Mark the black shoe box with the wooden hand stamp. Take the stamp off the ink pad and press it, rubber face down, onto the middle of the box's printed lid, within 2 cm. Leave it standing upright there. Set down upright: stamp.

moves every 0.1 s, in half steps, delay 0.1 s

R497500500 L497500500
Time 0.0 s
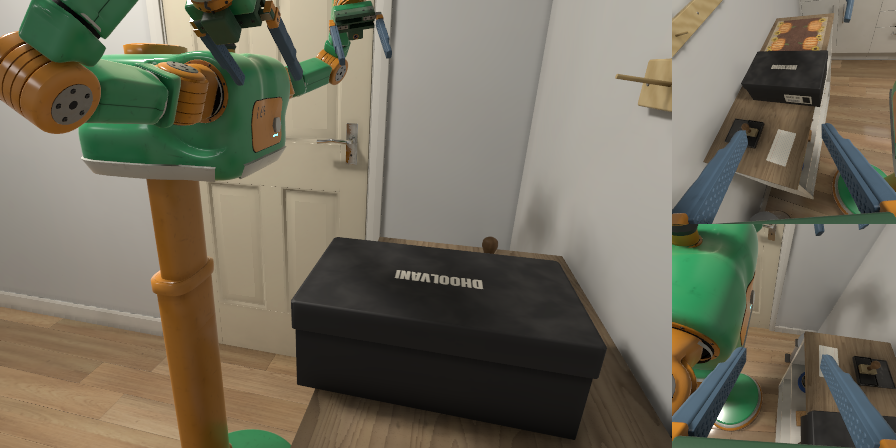C521 R475504411525565572596491474080e430505354 L515495467517563424402516491080e496500540

R502502501500502500500
R510508502500504500500
R531522505500510503500
R556536507501516506500
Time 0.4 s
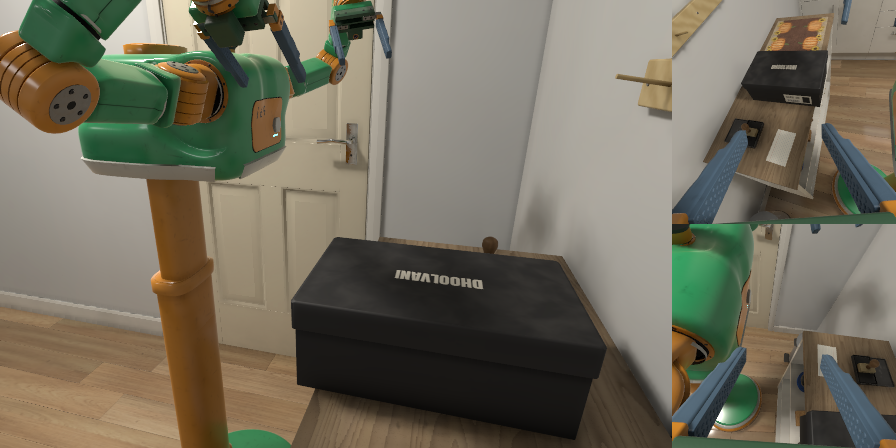C521 R478507411527565571595492471080e431505354 L515495467517563424402516491080e496500540

R576550509500524507500 L499500502
R591558510500530507500
R596560509498532506500
R595560510498534506500
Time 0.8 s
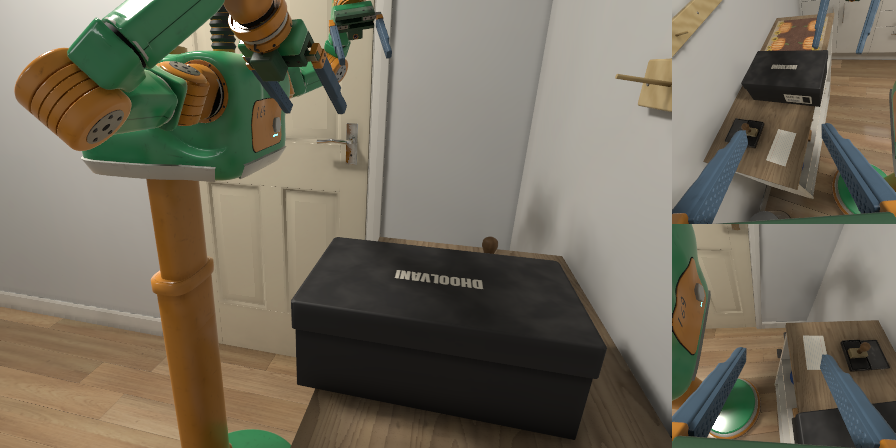C521 R497519413536567565589498454080e442510352 L515495467517563424402516491080e496500540

R594560512498536506500
R594560512498536506500
R595560510497536505500
R595560510496538502500
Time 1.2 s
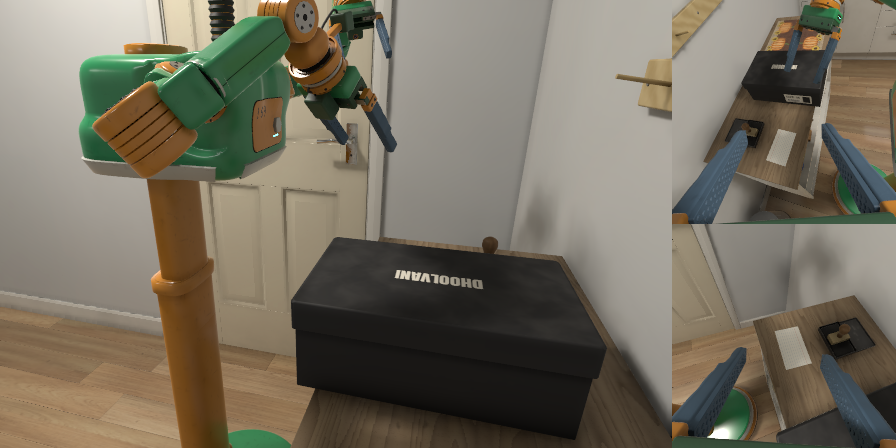C521 R517532416546570554575502434080e457517355 L515495467517563424402516491080e496500540

R594562509496538502500
R592564511498538503500
R592564511498540503500
R591564510496540502500
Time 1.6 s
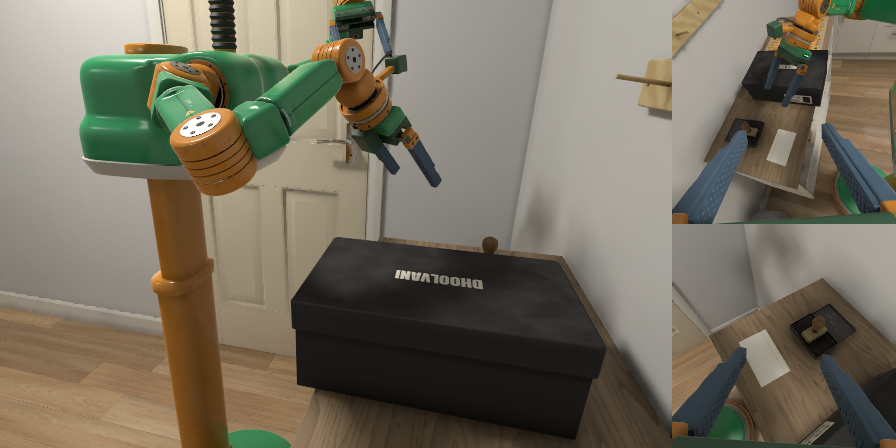C521 R538546418556573539554503416080e471523362 L515495467517563424402516491080e496500540

R588564510496540502500
R585564511497540500500
R576558509496538499500
R561550506496532499500
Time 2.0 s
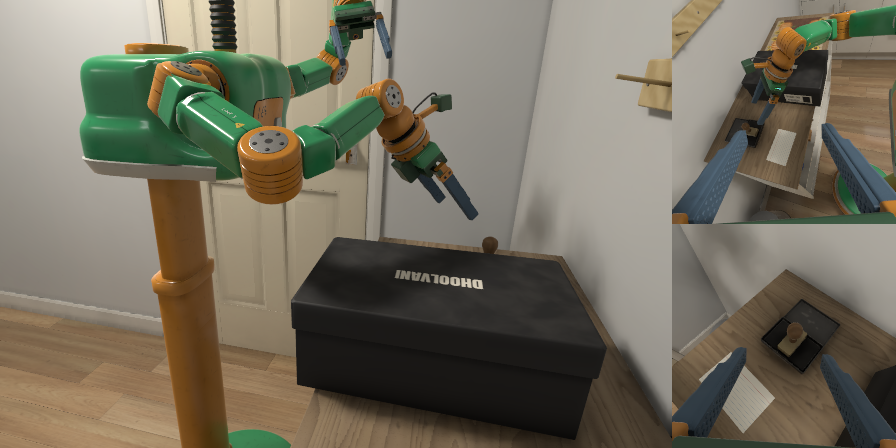C521 R556559420562576520530501404080e483529375 L515495467517563424402516491080e496500540

R539536503498522499500
R519520501500512497500
R506508499500506497500
hold
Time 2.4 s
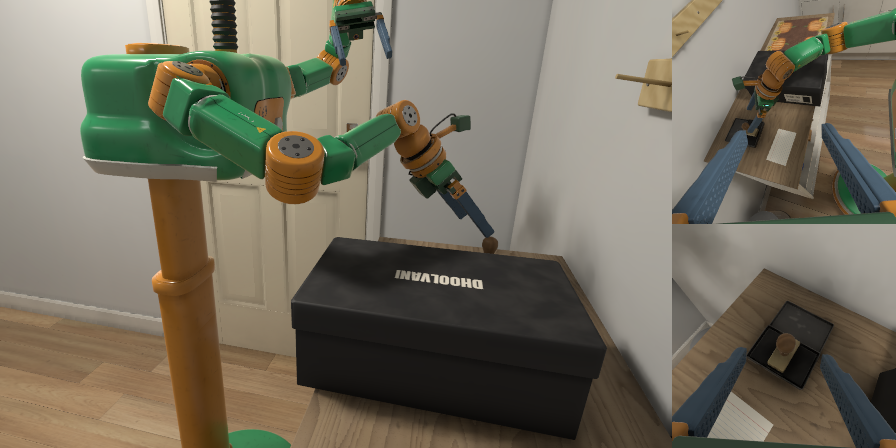C521 R562565421565575512519500402080e486531381 L515495467517563424402516491080e496500540

hold
hold
hold
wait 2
R495498497
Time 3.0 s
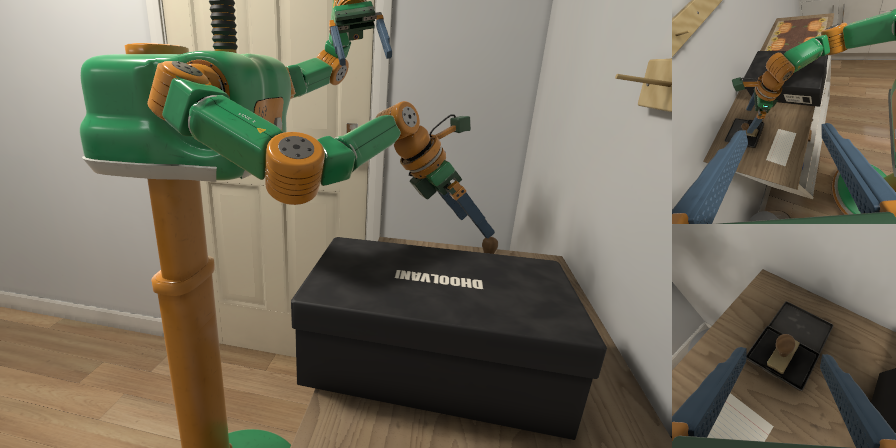C521 R562565421565575512519500402080e486531381 L515495467517563424402516491080e496500540

hold
hold
R498500499500500500476
R504506501
